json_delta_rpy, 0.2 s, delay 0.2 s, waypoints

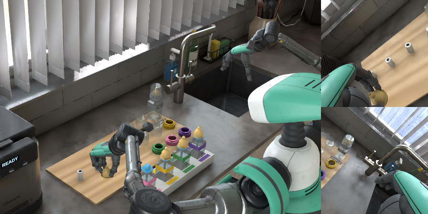R 463 -347 254, 0 0 -100, 100 0 0, 96, tips 15 -12 123, 21 106 124, 4 106 125, -13 107 122, -28 104 102. L 520 269 94, 0 0 -100, -100 -1 0, 22, tips 15 -28 124, 24 -64 125, 6 -64 125, -10 -40 58, -21 -40 53. Base. Camera -423 1208 1131, 53 -67 -51, -76 -65 7

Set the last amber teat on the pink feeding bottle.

{"right": {"position": {"x": -0.3, "y": -0.1, "z": 0.2}, "rotation": {"roll": 0.1, "pitch": 0.3, "yaw": 0.0}}, "left": {"position": {"x": -62.6, "y": -48.5, "z": 51.7}, "rotation": {"roll": 0.3, "pitch": 0.1, "yaw": -0.1}, "grip": 0.07, "thumb": {"thumb_x": 1.2, "thumb_y": -12.2, "thumb_z": -3.1}, "index": {"index_x": -1.1, "index_y": 6.0, "index_z": -1.7}, "middle": {"middle_x": -0.1, "middle_y": 5.4, "middle_z": -1.9}, "ring": {"ring_x": -1.0, "ring_y": -1.3, "ring_z": -1.4}, "little": {"little_x": 0.2, "little_y": -0.5, "little_z": -0.9}}, "base": {"forward": 0.4, "left": 0.1, "turn_left": 0.0}}
